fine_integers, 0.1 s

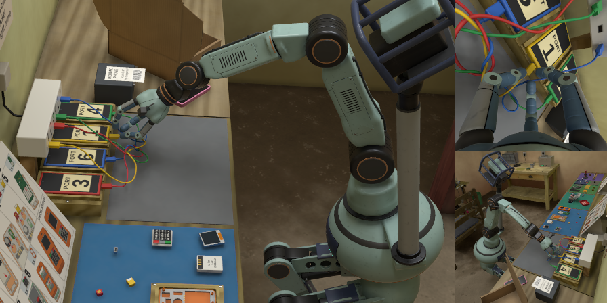R 656 -55 67, 71 3 -70, 38 -85 35, 19, tips 0 -17 146, 15 9 147, -15 9 147. Base. Camera 556 1529 1227, -9 -79 -61, -99 5 9
65554,-5482,6692,26339,7565,11145,1888,0,-1736,14645,1488,873,14694,-1532,887,14686,0,0,0

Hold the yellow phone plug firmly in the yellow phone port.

65652,-5488,5892,26331,7687,11167,1839,0,-1742,14623,1474,877,14698,-1517,890,14690,-9,-1,-1
